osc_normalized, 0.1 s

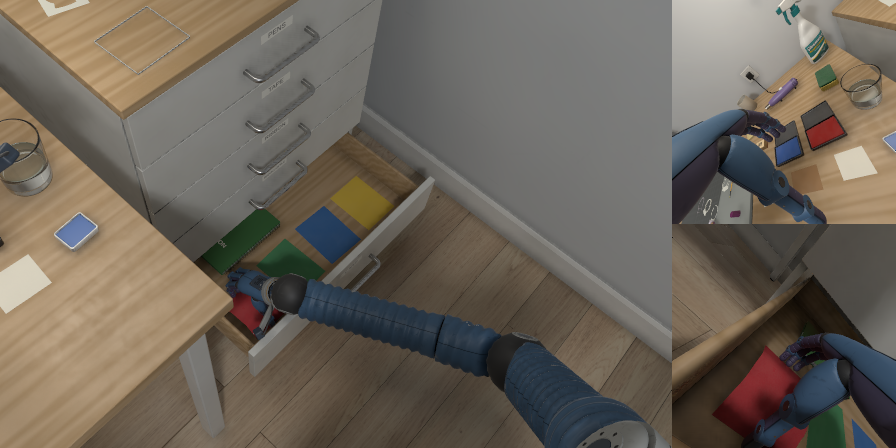R 792 -345 126, 4 0 -100, 100 2 4, 111, tips 15 -28 138, 23 98 142, 6 98 142, -10 98 137. L 832 95 936, 0 0 -100, -97 -26 0, 116, tips 15 27 139, 23 -111 142, 6 -111 142, -10 -112 137. Camera 305 96 1637, 28 -43 -86, -74 -66 9

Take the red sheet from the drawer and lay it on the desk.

[0.000, 0.000, 0.000, 0.000, 0.000, 0.000, -0.85, 0.001, 0.007, 0.003, 0.001, 0.054, 0.001, 0.000, 0.000, 0.000, 0.000, 0.011, 0.001, 0.000, 0.000, 0.000, 0.000, 0.000, 0.000, -1.00, 0.000, 0.000, 0.000, 0.000, 0.000, 0.000, 0.000, 0.000, 0.000, 0.000, 0.000, 0.000]
